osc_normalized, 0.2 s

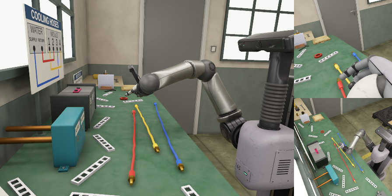R 504 -283 1001, 63 -61 -49, -69 -72 1, 28, tips 12 11 105, 12 67 106, 5 36 62, -9 34 55. Base. Camera 565 587 1184, -14 -96 -23, -99 14 4

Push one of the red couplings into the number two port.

[-0.006, -0.204, -0.118, 0.059, 0.056, -0.214, 0.30, 0.000, 0.000, 0.000, 0.000, 0.000, 0.000, 0.000, 0.000, 0.000, 0.000, 0.000, 0.000, 0.000, 0.000, 0.000]
